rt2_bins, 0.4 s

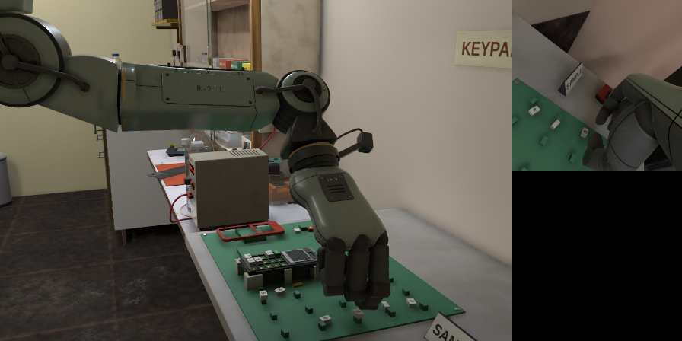R 553 -59 32, 1 -2 -100, 23 -97 2, 6, tips 22 38 129, 24 75 131, 8 52 90, -13 49 79. Base. Camera 397 -592 342, 7 96 -26, 100 -8 -1

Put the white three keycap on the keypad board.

0 129 127 127 128 129 128 241 128 128 128 128 128 128 128 128 128 128 128 128 128 128 128
